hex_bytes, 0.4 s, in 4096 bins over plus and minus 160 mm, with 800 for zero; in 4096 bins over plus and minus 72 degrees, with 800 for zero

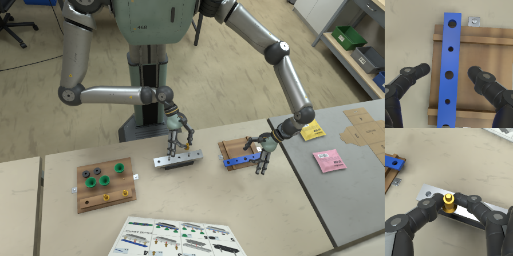R 103 834 439, 49 62 -61, -78 1 -62, 8, tips 0 -14 144, 23 87 141, 0 12 146, -23 86 142. L 410 886 435, -50 84 -19, -27 5 96, 47, tips 0 33 145, 23 -102 130, 0 -32 147, -23 -102 129. Base. Camera 972, 13 84 53, 99 -15 0

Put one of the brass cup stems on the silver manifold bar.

79663A8A18177FD7E6FFF8008008008008008008008008008008008007927E07F47FB802800A0A800800800800800800800800800800800800800800800
